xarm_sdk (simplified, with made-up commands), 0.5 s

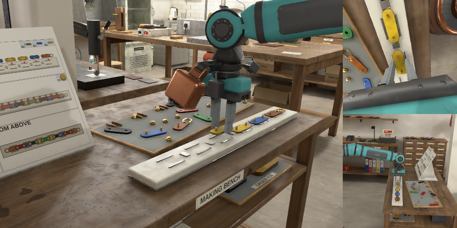R 705 -37 53, 0 0 -100, -94 33 0, 27. Camera 512 704 333, 38 -87 -32, -91 -41 2
arm.set_servo_cartesian([705.3, -36.9, 53.1, 179.8, 0.0, -109.5])
arm.set_gripper_position(208)

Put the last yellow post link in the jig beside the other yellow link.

arm.set_servo_cartesian([704.8, -38.0, 42.3, 180.0, 0.2, -108.7])
arm.set_gripper_position(171)
